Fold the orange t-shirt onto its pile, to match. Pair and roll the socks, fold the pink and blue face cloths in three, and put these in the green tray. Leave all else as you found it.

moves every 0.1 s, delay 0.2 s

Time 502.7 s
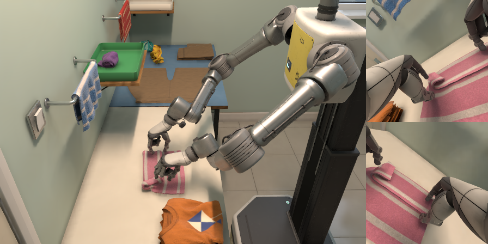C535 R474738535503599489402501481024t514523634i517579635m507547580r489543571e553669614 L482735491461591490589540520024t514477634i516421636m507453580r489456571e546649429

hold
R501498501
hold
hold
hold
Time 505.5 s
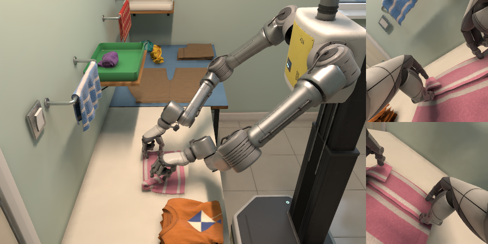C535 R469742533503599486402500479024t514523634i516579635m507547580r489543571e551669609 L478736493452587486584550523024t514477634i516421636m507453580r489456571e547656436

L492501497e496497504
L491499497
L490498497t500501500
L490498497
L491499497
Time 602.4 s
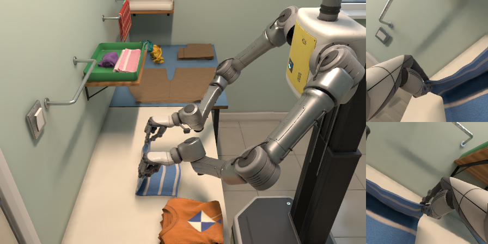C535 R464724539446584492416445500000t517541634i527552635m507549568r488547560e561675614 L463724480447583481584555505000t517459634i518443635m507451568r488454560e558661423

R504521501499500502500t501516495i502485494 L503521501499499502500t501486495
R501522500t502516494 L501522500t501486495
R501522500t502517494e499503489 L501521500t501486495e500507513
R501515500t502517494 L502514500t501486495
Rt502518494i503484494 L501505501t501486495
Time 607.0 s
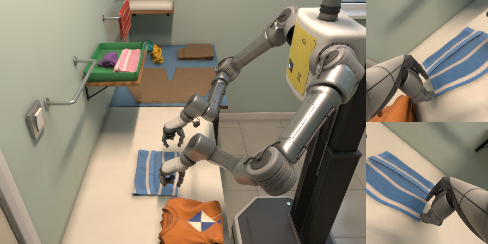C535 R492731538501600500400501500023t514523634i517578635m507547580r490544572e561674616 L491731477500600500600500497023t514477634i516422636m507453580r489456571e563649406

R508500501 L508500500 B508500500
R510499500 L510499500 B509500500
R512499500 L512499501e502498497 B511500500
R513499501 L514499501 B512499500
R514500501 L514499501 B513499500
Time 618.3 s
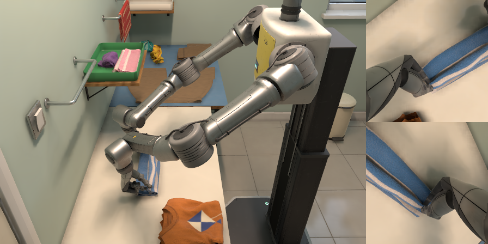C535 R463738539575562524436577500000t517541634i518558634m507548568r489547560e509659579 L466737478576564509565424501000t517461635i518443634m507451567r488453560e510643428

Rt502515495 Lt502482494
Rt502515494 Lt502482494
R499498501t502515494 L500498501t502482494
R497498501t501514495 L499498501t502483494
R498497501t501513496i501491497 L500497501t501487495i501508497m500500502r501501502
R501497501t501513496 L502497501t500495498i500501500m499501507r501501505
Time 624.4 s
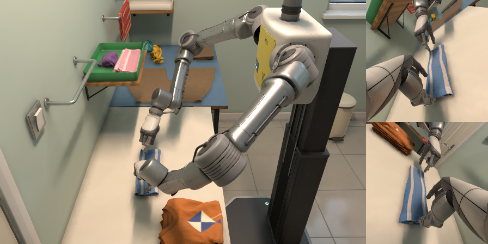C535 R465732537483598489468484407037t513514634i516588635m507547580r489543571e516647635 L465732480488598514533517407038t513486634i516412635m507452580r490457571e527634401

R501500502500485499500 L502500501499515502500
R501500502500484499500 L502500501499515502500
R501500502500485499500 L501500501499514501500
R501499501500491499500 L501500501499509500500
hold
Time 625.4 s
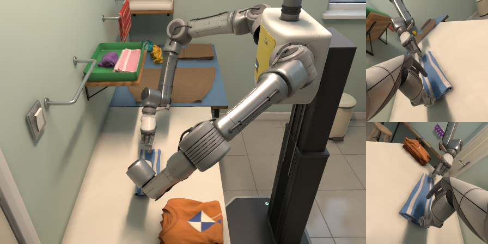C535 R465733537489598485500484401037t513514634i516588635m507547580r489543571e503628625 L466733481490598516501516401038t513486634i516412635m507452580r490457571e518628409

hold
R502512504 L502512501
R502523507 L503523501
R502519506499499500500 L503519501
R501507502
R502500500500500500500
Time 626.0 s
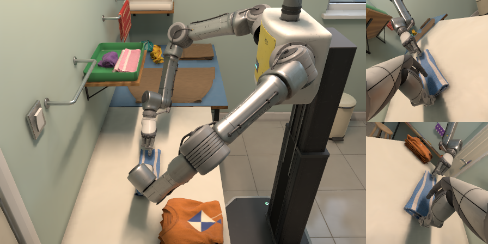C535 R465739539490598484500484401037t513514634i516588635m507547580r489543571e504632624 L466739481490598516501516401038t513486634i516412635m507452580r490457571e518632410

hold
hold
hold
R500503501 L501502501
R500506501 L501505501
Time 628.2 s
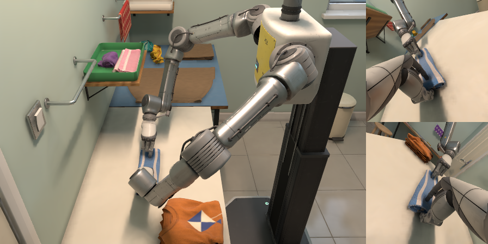C535 R465742538490598482501482402020t515526633i517576635m507547577r489543568e505637622 L466742482489598518501518402015t515471632i518427634m507453577r490457568e519637411

R501501498497500500500t500506500i501492499m500500497r500501497 L501500503502500501500t499497500i500504500
R501501498t499501501i500496500m500500497r500501497 L501500503503500501500t499502501i500500501m500501500r499500500
R501501498498500501500t499499501i500498501m500500497r500501497 L501500503t498508502i498492502m500500507r500500506
R501502498498500500500t499498501i499500501m500500497 L501500503502500500500t498510502i498491502m500500503
R501502498498500500500t499499501m500501498r500501499 L501500503502501500500t499506502i499495502m500499505
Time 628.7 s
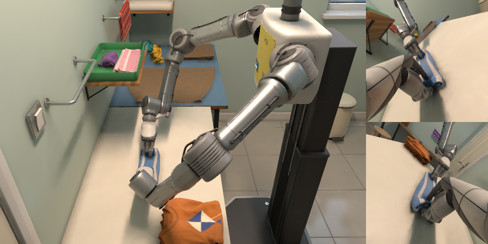C535 R465742536490597477502477403003t516537632i518566633m507547571r489544563e505639622 L466742483489597523500523403006t516465632i518433634m507453574r489457565e520640411

R501501498498500500500t499498501i499502501m500500502r500500502 L500501503502501500500t500498500i500503499m500500502
R501501498498500500500t499496501i499504501m500500511r500498510 L500502503502500500500t500490498i501511497m500500499r500499497
R501502497498500500500t499495501i499504501m500499507r500499506 L500502503502500500500t501483496i502517495m500500496r500500497
R501502497498499500500t499497502i499501501m500500507r500499506 L501500503502500500500t501486497r500500497
R501502497497499500500t499500501i500498500 L501499503503500500500t500491498m500500497r500500497
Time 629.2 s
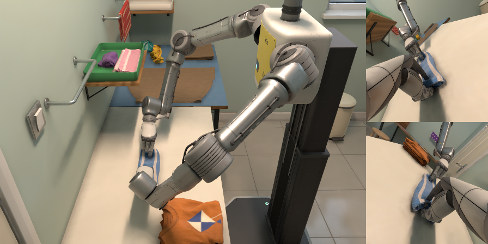C535 R465742535490596474501474404007t516535633i517568635m507546576r489543568e506641622 L466742485489596526500526403006t516464632i517432634m507453578r490456569e521641412

R501502497t500508498i501490497m500501500r501500500 L501500503t500491497i501509498m500500497r500500497
R502502498498500500500t501515496i503484495m500500496r500500497 L500500503502500500500t500496499i501504500m500500497r500500497
R502501498497500500500t501515495i503485495 L500500503502500500500t499500500i500501500m500500497r500499497
R501500499t501512496i502488496m500500497r500500497 Lt499497500i500503500m500500497r500499497
R501501500t500511496m500500497r500500497 Lt500494499i501506499m500500497r500499497
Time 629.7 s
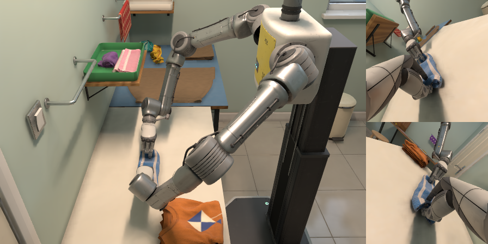C535 R465742534490595470502470405000t517539633i517563634m507547576r489543568e507643622 L466742486489595530500530405000t517461632i518436634m507453572r490456565e521643412

R501501500t500511496m500500497r500500497 Lt500492498i501508498m500499497
R501501500t501511496i502488496m500500497r500501497 L501501501t501489497i502510497r499499498
R501502500t501511496m500500497r500501497 Lt501487496i502512496m500499499
Rt501511496m500500497r500501497 L501502501t501487496i502513496m500499499r500499499
R501502500t501511497m500500497r500501498 Lt501487496r500499500
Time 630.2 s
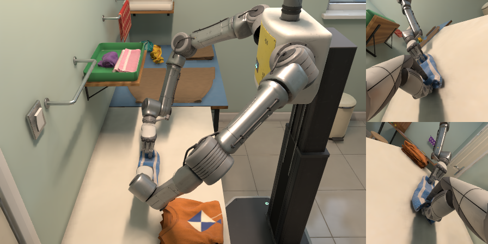C535 R465743533490594469502469405000t517540632i518563634m507547572r489544564e507644622 L466742486489595531500531405000t517460633i518437634m507452568r489454561e521644413

Rt501511497m500501498r500501498 Lt501487496
Rt501511497r500501499 Lt501487495i502513495
R501503499t501512496m500502499r500502499 Lt501486495i502514495
Rt501512496i502487496 L501501501t501486495
R501502500t501511496 Lt501486495
Rt501512496 Lt501486495
Rt501512496 Lt501486495
R501503500t501512496 L501502501t501486495
Rt501512496 Lt501486495
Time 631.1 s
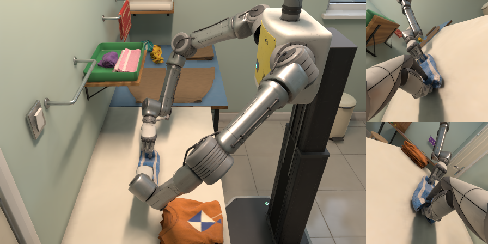C535 R465743533490594468502469405000t517540633i518562634m507549568r489547560e507644622 L466742486489595531500531405000t517460633i517437634m507451567r489453560e521644413

Rt501512496 Lt501486495
Rt501512496 L501501500t501486495
R501502500t501512496 Lt501486495
Rt501512496 L501502501t501486495
Rt501512496 Lt501486495
Rt501512496 Lt501486495
Rt501512496i502487495 Lt501486495
Rt501512496 Lt501486495
Rt501512496 L502501501t501486495
R502497501501501500500t501512496 L503496500t501486495
R503491502502501500500t501512496 L504490499499500500500t501486495
R505486502t501513496 L504486499t501486495
R506483502501501501500t501513496 L506484499499500500500t501486495
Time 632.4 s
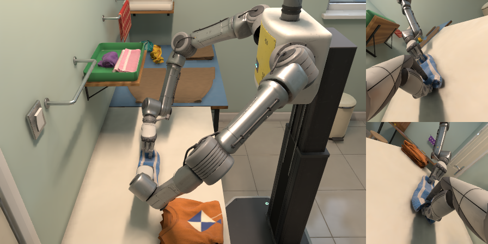C535 R465742534490595469501469405000t517540633i518562634m507549568r489547560e508644622 L466742486489595530500531405000t517460633i517437634m507451567r489453560e522644412

R511482504t501513496 L510482501t500491498i501508498
R515480505t501513496 L514480503t500496499i501504499
R517480505t501513495 L516479503t500495499m500500501
R518480505t501513495i502486495 L517479503t500494498i501506498
R518480505t501513495 L517480504t500494498
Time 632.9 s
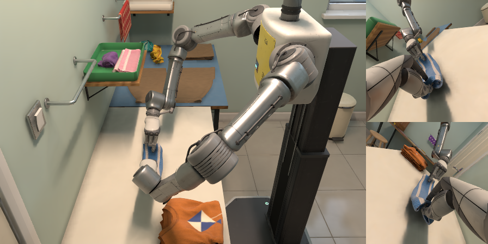C535 R470733535489595471501471404000t517540633i518562634m507549568r489547560e509638630 L471733486489595529500529404000t517460634i517437635m507451567r489453560e523637406

R517479505t501513495 L516480504t500494498
R513477504t501513496 L513477504t500494498r500500501
R509474504t501513496 L509474504t500494498
R507473505t501513496 L507473504t500494498
R507473505t501513495 L507473504t500494498
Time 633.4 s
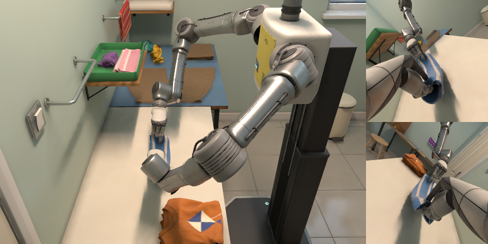C535 R478722537489595471501471404000t517540633i518562634m507549568r489547560e512632639 L478721488489595529500529404000t517460634i517437635m507451568r489453561e526629400

R507473505t501514495 L507473505t500494499
R507473504t501514495 L507473505t500494499
R507473504t501513495 L507473505t500494498
R506475504t501513495 L506475504t500494498
R504484503t501513495 L504483503t500494498
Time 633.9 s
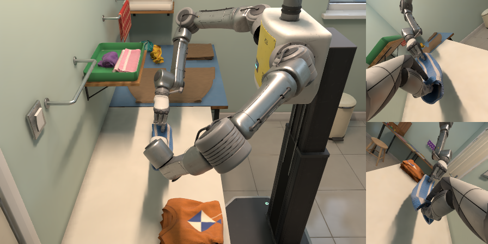C535 R481708540489595471501471404000t517540633i518562634m507549568r489547560e513621645 L481708490489595529500529404000t517460634i517436635m507451568r489453561e527618396

Rt501513496 Lt500494498
Rt501513496 Lt500494498
Rt501514496 Lt500494498
Rt501514495 Lt500494498
Rt501514495 Lt500494498
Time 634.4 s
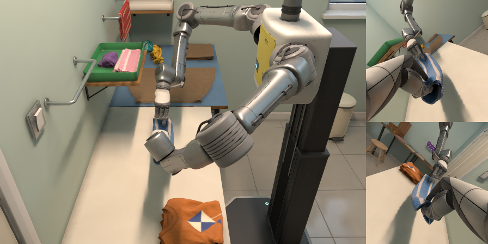C535 R482702541489595471501471404000t517540633i518563635m507549568r489547560e514616647 L482702491489595529500529404000t517460634i517437635m507451568r489453561e528613395

R502498500t501514495i502485495 L502498501t500494498
R501488502501500500500t501514495 L501488503499499500500t500494498
R499475505502500500500t501514495 L500476505498499500500t500494498
R499468507502500500500t501514495i502485494 L499468507497500500500t500494499
R500467507502500500500t501515495 L499466508497500500500t501493498i501507498
R499466507503500499500t501515495 L499466508t500494498i500506498
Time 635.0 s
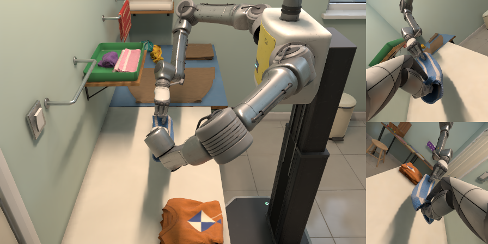C535 R481698541489595472501472404000t517540633i518562635m507549568r489547560e513610648 L482698492489595528501528404000t517460634i517437635m507451568r489453561e527609395

R499466506t501515495 L499467508498500500500t500494498
R499467506503500500500t501515495 L499467507497500499500
R500467506t501515495 L499466507497500499500t500494498
R499466506503499500500t501515495 L499466507497500500500t500493498
R499467507t501515494i501484494 L499467508t500494498i501506499
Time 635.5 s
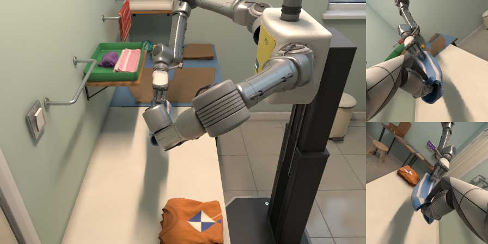C535 R480680545489597476500476403000t517540634i518562635m507549568r489547560e514589647 L481680496489597524501524403000t517461634i517437635m507451568r489453561e524592398

R499467506503500499500t501515494 L499467507498500500500
R500467506503500499500t501515495 L499467507497500499500t500494498
R499466506503500500500t501516495 L499466507497500500500t501493498
R499467506502500500500t501516495 L499467507498500500500t501493498
R500477504502500500500t502516494 L500477505498500500500t501493498
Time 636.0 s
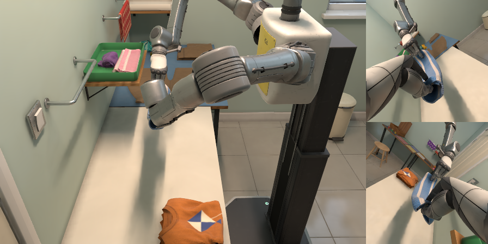C535 R479663548490598480501480402000t517539634i517561635m507549568r489547560e518567643 L480663499490598519501519402000t517461634i517437635m507451568r489453561e524574403

Rt502516494 Lt501493498
Rt502516494 L501499501t501493498
R500500500t502516494 Lt501493498
Rt502516494 Lt501493498
Rt502516494 Lt501493498
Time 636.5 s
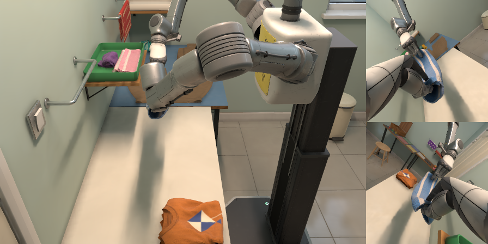C535 R479654550490598483501483401000t517540634i517561635m507549568r489547560e522556640 L480654501490598517501517401000t517461634i517437635m507451568r489453561e525565407

R502497500t502516494 L502497500t501493498
R502491500t502516494e498492497 L502491500t501493498e498493502
R501484500t502516494e497484497 L501484500t501493498e498484502
R501477500t502516494e498478497 L501476500t501493498e498478502
R501472501t502516494e500475497 L501472500t501493498e500476502
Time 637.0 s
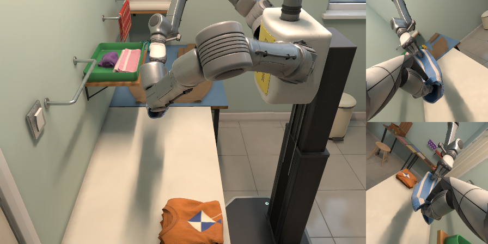C535 R479653550490598483501483401000t517540634i517561635m507549568r489547560e522555640 L480653501490598517501517401000t517461634i517437635m507451568r489453561e525564407

R502474501t502516494e500476497 L501474500t501493498e499478502
R502479500t502516494e497480498 L502479500t501493498e498481501
R501480500t502516494e497481498 L502480500t501493498e497481501
R500478500t502516494e497480498 L501478500t501493498e498480502
R501478500t502516494e498480498 L501478500t501493498e498480502
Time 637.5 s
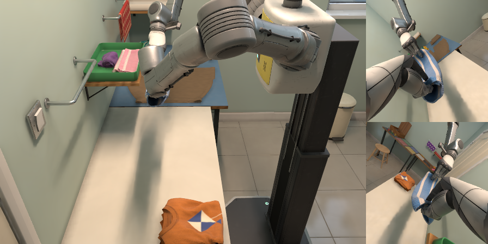C535 R479640550490598483501483401000t517540634i517561635m507549568r489547560e522542640 L480640501490598517501517401000t517461634i517437635m507451568r489453561e526552407

R502482500t502516494e496483499 L501482500t501493498e497483501
R502490501t502516494e495490499 L502489501t501493498e495490501
Rt502516494 Lt501493498e496497501
Rt502516494 L501500500t501493498
R501499500t502516494 Lt501493498
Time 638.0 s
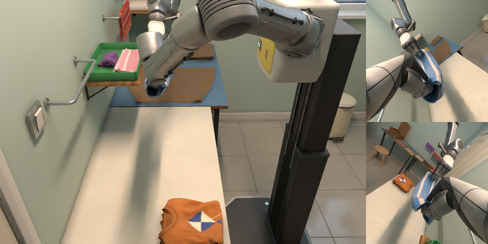C535 R479631550490598483501483401000t517539634i517561635m507549568r489547560e522533640 L480631501490598517501517401000t517461634i517437635m507451568r489453561e525542407

Rt502516494 Lt501493498
Rt502516494 Lt501493498
R502498500t502516494 Lt501493498
Rt502516494 Lt501493498 B500497500
Rt502516494 Lt501493498 B499488500
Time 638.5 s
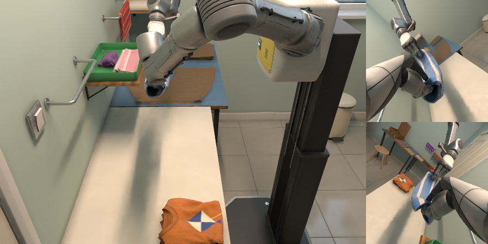C535 R479631550490598483501483401000t517539634i517561635m507549568r489547560e522533640 L479631501490598517501517401000t517461634i517437635m507451568r489453561e525542407

Rt502516494 Lt501493498 B499476500
Rt502516494 Lt501493498 B498464500
Rt502516494 Lt501493498 B497455500
Rt502516494 Lt501493498 B497446500
Rt502516494 Lt501493498 B497440499
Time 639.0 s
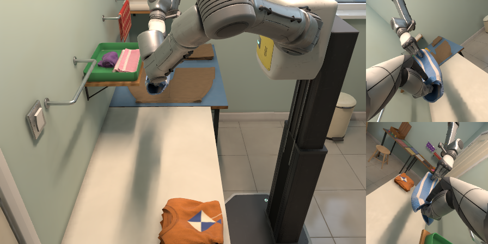C535 R479631557490598484501484401000t517539634i517561635m507549568r489547560e522533649 L480631508490598517501517402000t517461634i517437635m507451568r489453561e525542416

Rt502516494 Lt501493498 B496436499
Rt502516494 Lt501493498 B496435500
Rt502516494 L501499499t501493498 B496436500
Rt502516494 Lt501493498 B496440500
Rt502516494 Lt501493498 B497445500
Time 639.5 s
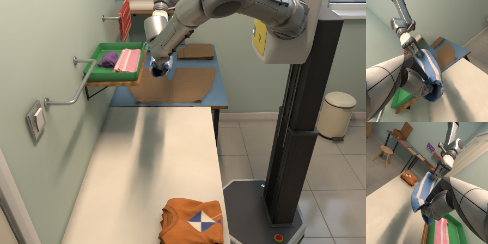C535 R481631591490598483501483401000t517539634i517561635m507549568r489547560e524533680 L482631542490598517501517401000t517461634i517437635m507451568r489453561e527542447

Rt502516494 Lt501493498 B497453500
Rt502516494 Lt501493498 B498463499
Rt502516494 Lt501493498 B498474499
Rt502516494 Lt501493498 B499485500
Rt502516494 Lt501493498
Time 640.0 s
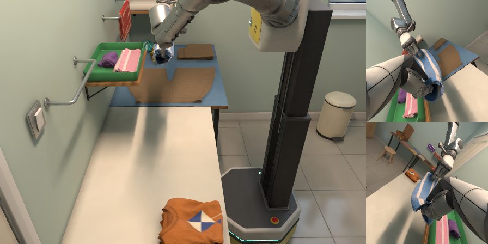C535 R483631619490598482500482402000t517539634i517561635m507549568r489547560e526533707 L483631570490598516501516401000t517461634i517437635m507451568r489453561e529542474

Rt502516494 Lt501493498
Rt502516494 Lt501493498
Rt502516494 Lt501493498
Rt502516494 Lt501493498
Rt502516494 Lt501493498
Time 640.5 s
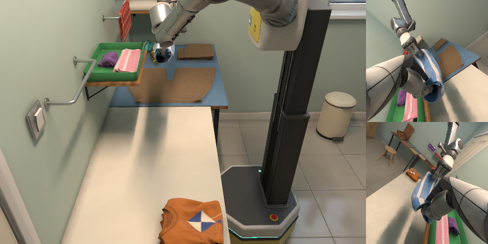C535 R483631621490598483501483401000t517539634i517561635m507549568r489547560e526533711 L483631572490598517501517401000t517461634i517437635m507451568r489453561e529542478

Rt502516494 Lt501493498
Rt502516494 Lt501493498
Rt502516494 Lt501493498
Rt502516494 Lt501493498
Rt502516494 Lt501493498
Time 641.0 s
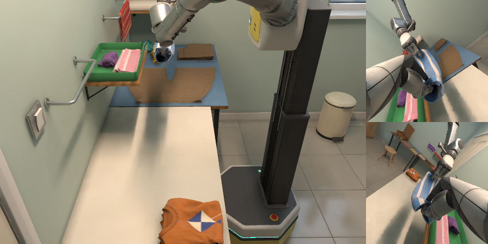C535 R483631622490598483500483401000t517539634i517561635m507549568r489547560e526533711 L483631573490598517501517401000t517461634i517437635m507451568r489453561e529542478

Rt502516494 Lt501493498
R496498502t502516494 L496498502t501493498
R487496502t502516494 L487496503t501493498
R480495502t502516494 L480495503t501493498
R477495503t502516494 L477495503t501493498
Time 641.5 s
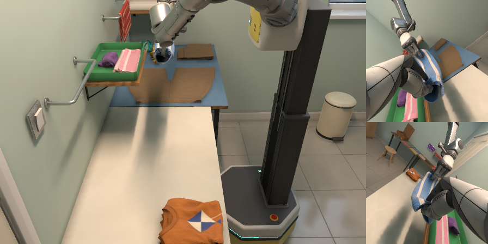C535 R482631622490598483500483401000t517539634i517561635m507549568r489547560e526533711 L483631573490598517501517401000t517461634i517437635m507451568r489453561e529542478

R477495503t502516494e492503492 L477495503t501492498i501507498
R479495503500500501500t502516494e492508496 L479494503501500501500t501492498
R479496503t502516494e490510495 L479495503t501492498r500500499
R476497503t502516494e488511493 L476497502t501492498
R474499502t502516494e486514492 L474499502t501493498
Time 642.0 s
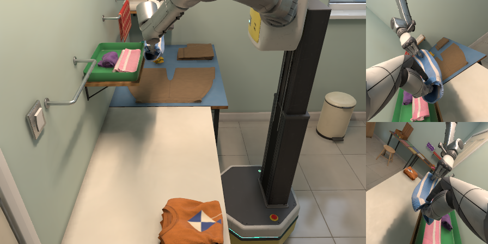C535 R470629623490598483501483401000t517539634i517561635m507549568r489547560e523533707 L471629574490598517501517402000t517460634i517437635m507451568r489453561e524542484

R473500501t502516494e486516492 L473500501t501491497i501509497
R473500501t502516494e487516492 L473499501t501489497i502511497
R474499501t502516494e486517491 L473498501t501488496i502512496
R474498502t502516494e486518491 L474498502t501486495i502514495
R474498502t502516494e486519491 L475499502t501484494i502516494
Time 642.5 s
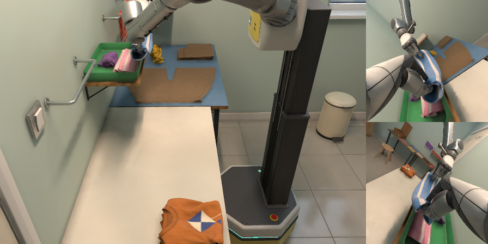C535 R456628624490598483501483401000t517539634i517561635m507549568r489547560e517539704 L456628575490598518500518402000t517460634i517437635m507451568r489453560e517545490

R478502501t502516494e486522492 L478503501t501486495i502514495m500500499
R484509501t502516494e488521493 L483508500t502484494i503515494
R488512500t502516494 L488512500t502483494i503516494
R490512499t502516494 L490513500t502483494
R493515499t502516494 L493515500t501489496i501511496
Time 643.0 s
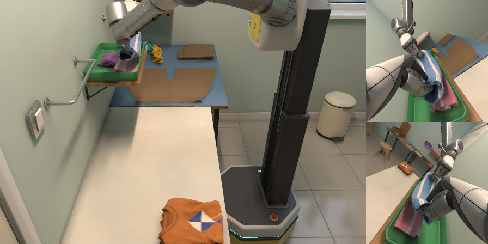C535 R443630625490598483501483401000t517539634i517561635m507549568r489547560e511547700 L443630576490598518500518402000t517459634i517438635m507451567r489453560e511550497

R497518500t502516494 L498518499t500493498i500507498
R501521501t502516494 L501521500t501493498m500500501
R502522501t502516494 L502522500t500493498i501507498
R502522500t502516494 L502522500
R502522500t502516494 L502521500r500500501
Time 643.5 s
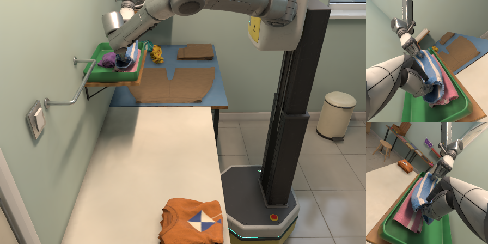C535 R439639625490598483501483401000t517539634i517561635m507549568r489547560e508555699 L440639576489598518500518402000t517460634i517437635m507451567r489453560e508557499

R502516500t502516494 L501515500
Rt502516494 L502507499
Rt502516495 L502501500
Rt502516495
Rt502516494
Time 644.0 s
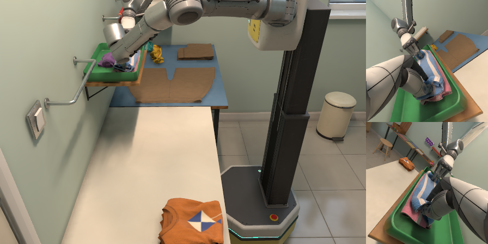C535 R439649625490598483501483401000t517539634i517561635m507549568r489547560e506561699 L440648576489598518501518402000t517460634i517437635m507451568r489453561e507563499

Rt502516494
Rt502516494
Rt502516494
R503501500t502516494 L503500500
R505503500t502516494 L505502500499500499500
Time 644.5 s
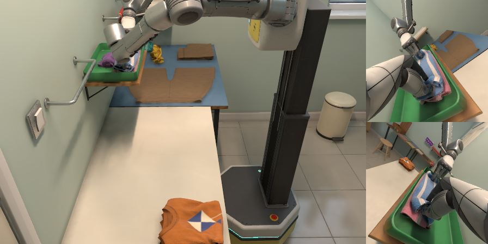C535 R439648625489598483501483401000t517539634i517561635m507549568r489547560e506561699 L440648576489598518501518402000t517460634i517437635m507451568r489453561e506564499

R505502501t501513496i502488496m500499502r500499502 L505502499t500494498i501506498m500500502r500501501
R503500502t500505499i501496499m500496505r500497506 L503500498500500500500t500498499i500503499m499499504r500502505
R501499503t499497500i499504500m499498510r500499507 L502499497t499504500i499497500m499501510r500500507
R501499503t500498500i500503500m499500506r500497508 L502500497t500502500i500499500m500501506r500502508
R501499503t499495500i499506500m500500504r500499506 L501500497t499505500i499496500
